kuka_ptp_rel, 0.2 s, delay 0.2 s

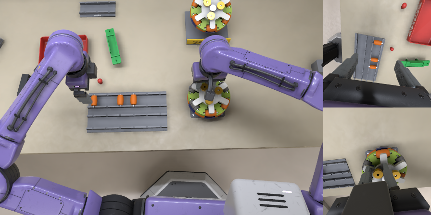R joints 117 14 72 86 -33 -99 89, 486 8 97, 0 0 -100, 13 -99 0, 32. L joints 145 72 55 107 -24 -129 -7, 438 365 175, 0 0 -100, 100 7 0, 94. Torso joints 580. Base. Camera 142 132 963, 29 1 -96, 5 -100 0

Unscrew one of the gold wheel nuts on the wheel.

R: PTP_REL {A1 -4.13, A2 0.54, A3 4.96, A4 -0.08, A5 -2.66, A6 -4.25, A7 -18.54}
R: GRIP(15.8)
L: PTP_REL {A1 0.00, A2 0.14, A3 -0.01, A4 0.19, A5 -0.12, A6 0.05, A7 0.04}
SET_torso({t1 0.9})
